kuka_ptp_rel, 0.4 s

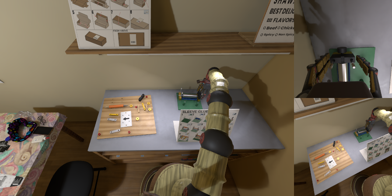R joints 11 67 9 34 0 69 71, 860 -161 87, 1 0 -100, -99 -14 -1, 94. Torso joints 268. Base. Camera 56 206 932, 60 14 -79, 22 -98 0

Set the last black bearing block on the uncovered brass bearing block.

PTP_REL {A1 0.02, A2 -2.43, A3 -1.10, A4 0.66, A5 0.01, A6 3.09, A7 -0.02}
